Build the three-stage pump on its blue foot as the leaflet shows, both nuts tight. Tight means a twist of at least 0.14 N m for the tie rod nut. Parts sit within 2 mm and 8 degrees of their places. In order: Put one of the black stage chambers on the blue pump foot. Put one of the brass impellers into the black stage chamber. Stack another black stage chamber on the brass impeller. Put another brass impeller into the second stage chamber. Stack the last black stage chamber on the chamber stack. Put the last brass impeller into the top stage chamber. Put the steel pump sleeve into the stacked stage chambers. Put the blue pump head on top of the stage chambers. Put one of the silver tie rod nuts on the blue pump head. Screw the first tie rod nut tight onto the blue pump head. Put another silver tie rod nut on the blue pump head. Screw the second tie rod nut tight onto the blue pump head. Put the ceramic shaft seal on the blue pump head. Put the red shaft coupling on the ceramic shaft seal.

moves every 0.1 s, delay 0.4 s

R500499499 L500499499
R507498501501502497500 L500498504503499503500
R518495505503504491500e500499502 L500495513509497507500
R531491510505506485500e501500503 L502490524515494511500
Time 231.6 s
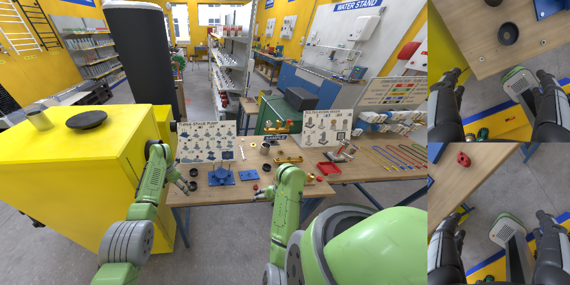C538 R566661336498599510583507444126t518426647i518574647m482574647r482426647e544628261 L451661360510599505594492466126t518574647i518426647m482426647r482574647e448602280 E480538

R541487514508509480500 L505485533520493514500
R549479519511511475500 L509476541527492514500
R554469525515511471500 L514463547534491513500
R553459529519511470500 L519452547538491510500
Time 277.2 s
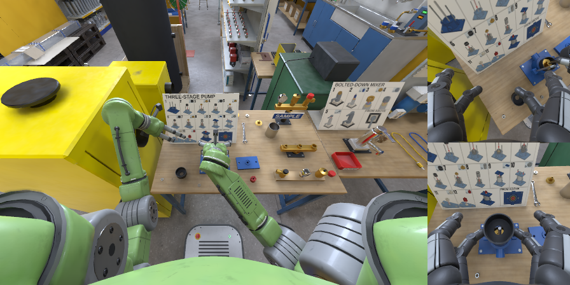C554 R501639344500569572600500500124t518429646i518570646m482534647r482466647e551621245 L446628356528586542583500444126t518585641i518416642m482461647r482539647e446612266 E500555

R501513498
hold
hold
hold
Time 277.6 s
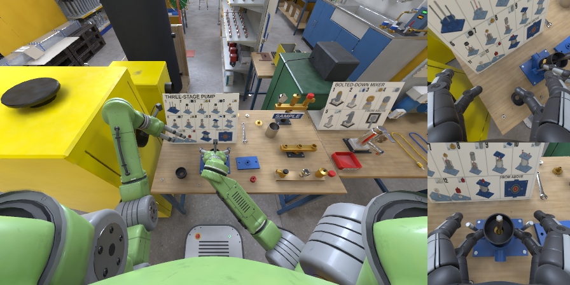C554 R501653344500569572600500500124t518429646i518570646m482534647r482466647e553624243 L446628356528586542583500444126t518585641i518416642m482461647r482539647e446612266 E500555

hold
hold
R500500499
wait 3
R501501500497500500500
R501502501494500499500
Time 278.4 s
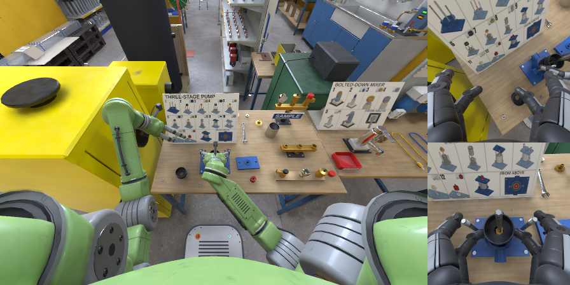C554 R501656343500569573600500500124t518429646i518570646m482534647r482466647e553625242 L446628356528586542583500444126t518585641i518416642m482461647r482539647e446612266 E500555

R500502501495500499500
R500502500498500500500
hold
R501500499
R500500499502500500500
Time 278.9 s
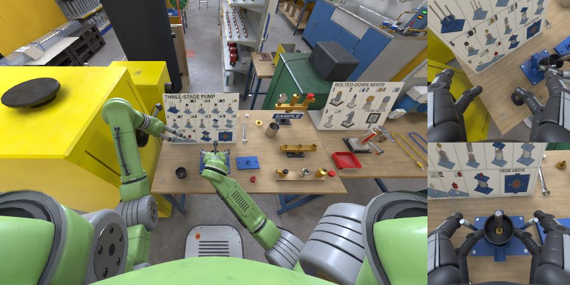C554 R502657344500572569600500500124t518429646i518570646m482534647r482466647e552625243 L446628356528586542583500444126t518585641i518416642m482461647r482539647e446612266 E500555

R500501498503500500500
R500501498504500500500
R501501498503500500500
hold
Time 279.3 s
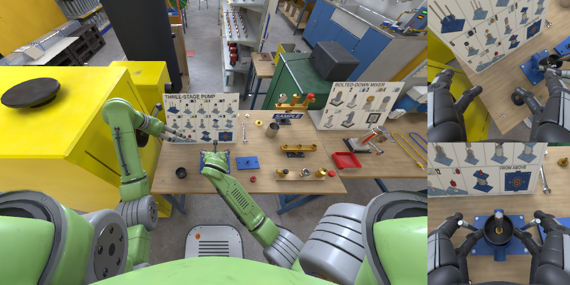C554 R502658344500573568600500500124t518429646i518570646m482534647r482466647e551625244 L447628356528586542583500444126t518585641i518416642m482461647r482539647e446612266 E500555

R500500499501500500500
R500500499
hold
Rt500495499i500505499m500506500r500494500
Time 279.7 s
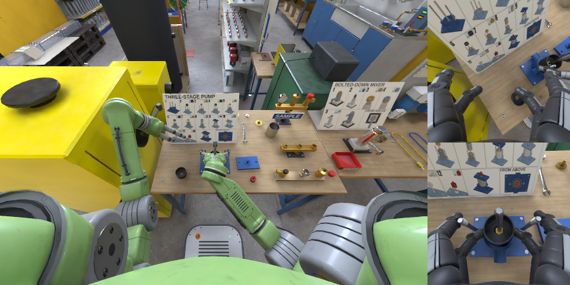C554 R502658344500570571600499500124t518429646i518570646m482534647r482466647e553625243 L446628356528586542583500444126t518585641i518416642m482461647r482539647e446612266 E500555

Rm500511500r500489500
Rt500495499i500505499m500512500r500488500
Rt500495499i500505499m500507500r500493500
Rt500495499i500505499m500503500r500493500
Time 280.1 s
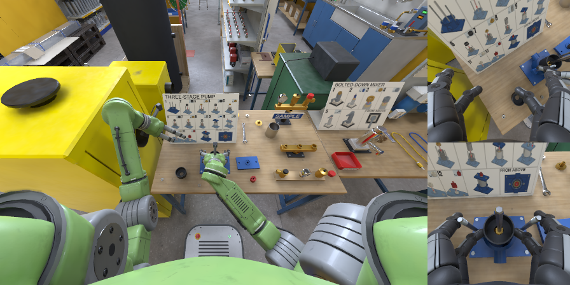C554 R501658344500570572600499500125t518429646i518570646m482534647r482466647e553626242 L446628356528586542583500444126t518585641i518416642m482461647r482539647e446612266 E500555

Rt500494498i500505499m500501500
Rt500493497i500505498m500499500r500495500
Rt500493497i500505498m500497500r500497500
R500499500i500504498m500496499r500498500
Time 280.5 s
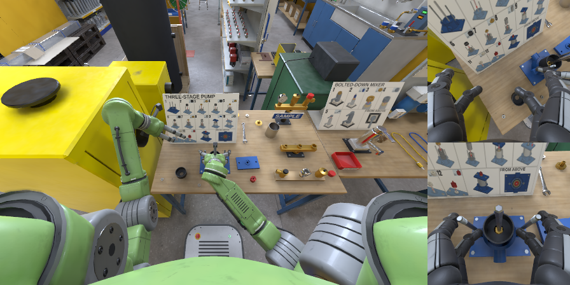C554 R501659344500570572600499500126t518422645i518577644m482541647r482460647e553626243 L446628356528586542583500444126t518585641i518416642m482461647r482539647e446612266 E500555

Rt500499499m500496500r500499501
Rm500499500r500501501
Rt500501500m500501501r500502501
Rt500502500m500502500r500502500
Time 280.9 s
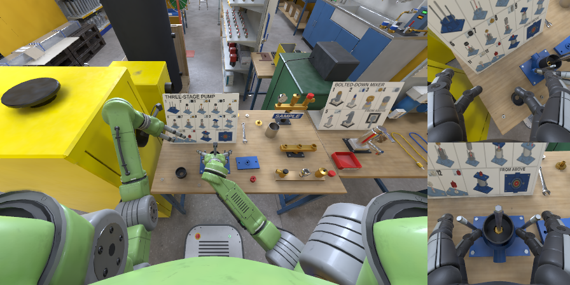C554 R502659344500570572600499500126t518413641i518583642m482539647r482460647e553626242 L446628356528586542583500444126t518585641i518416642m482461647r482539647e446612266 E500555

R500498499r500502500
R501491491500498500500t500501500r500501499
R501482482500496500500r500500499
R501476475500490500500r500499499
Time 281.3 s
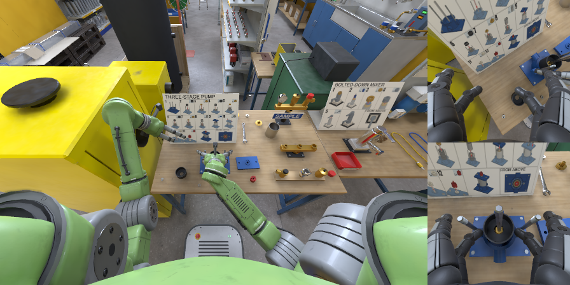C554 R502658344500570572600499500126t518413641i518584642m482538647r482462647e553625242 L446628356528586542583500444126t518585641i518416642m482461647r482539647e446612266 E500555

R501474473500485500500r500498500
R502478477500486500500t500499500
R502483483500489500500
R501491491500494500500
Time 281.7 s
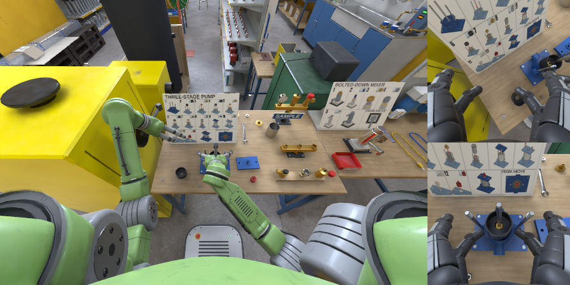C554 R502655340498570572600499503126t518415641i518584642m482539647r482463647e555624240 L447628356528586541583500444126t518585641i518416642m482461647r482539647e446612265 E500555

R500497497
hold
hold
R508490503t500515506i500487505m500497500r500503500e497503499
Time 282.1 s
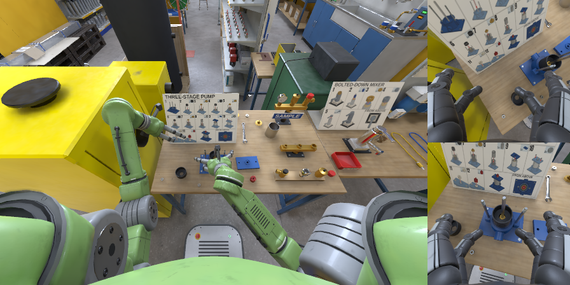C554 R502645330483570570597499524126t518414641i518584642m482539647r482461647e562621233 L446628356528586542583500444126t518585641i518416642m482461647r482539647e446612266 E500555

R517481509501500501500t500521506i500481505m500492500r500508500
R525481522503498501500t500522504i500480504m500488500r500512500
R530486534504497501500t500517501i500485501m500488500r500512500
R528492541504501501500t500514500i500487500m500495500r500505500
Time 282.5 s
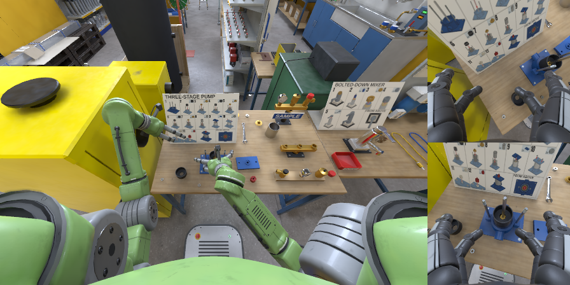C554 R502644330483570570597499524126t518414641i518584642m482539647r482461647e563620232 L447628356528586542583500444126t518585641i518416642m482461647r482539647e446612266 E500555

R523497543505506501500t500513500i500488500m500494500r500505500
R520504542504510500500t500513500i500488500r500504500
R521511540503514500500t500514500i500487500
R524516538502516500500t500513500i500488500r500502500
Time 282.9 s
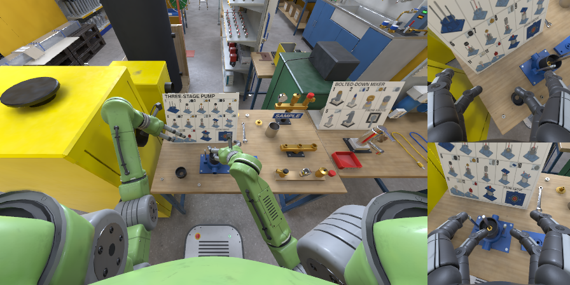C554 R513637342480567572596500527105t518440647i518561647m482527647r482473647e558621231 L446627356528586542583500444126t518585641i518416642m482461647r482539647e446612266 E500555

R528519537501516500500t500512500i500488500
R532517537499515499500t500512500i500488500
R535514537498514500500t500512500i500488500
R536510538498512500500t500511500i500488500
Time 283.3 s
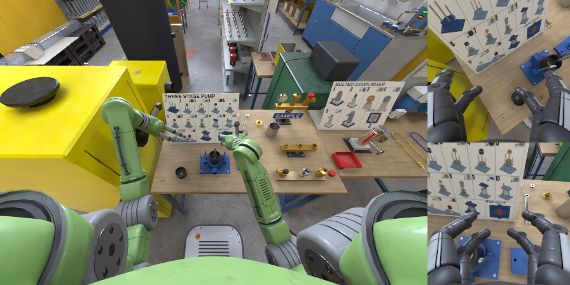C554 R521639358490564576599500514078t518455647i518549646m482523647r482476647e552623241 L446627356528586542583500444126t518585641i518416642m482461647r482539647e446612266 E500555

R537507539499510500500t500506500i500488500
R536505541499509500500t500503499i500497500m500497499r500504499
R535504541500509500500t500506498i500493498m500491497r500509497
R534503541500508500500t500501500i500497500m500501500r500499500
